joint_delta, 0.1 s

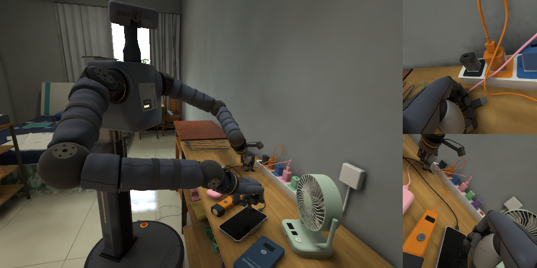R joints 46 54 -64 95 79 -27 -23, 585 -189 54, 27 19 -94, 62 72 32, 0, tips 21 44 80, 17 46 124, 6 43 75, -10 40 66, -21 34 61. L joints 65 27 -92 88 37 -100 139, 558 189 -6, 11 -1 -99, -32 -95 -2, 0, tips 17 -36 105, 19 -53 107, 6 -43 73, -10 -40 66, -21 -39 59. Torso joints 678. Base. Camera 593 -755 442, -28 92 -28, 95 30 3

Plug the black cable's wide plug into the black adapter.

R501499500499500499500500t500500500i500501501m500500500r500500500l500500500 L498499499497500503499500t502489495i502509495m500500497r500500497l501500497 B500500500
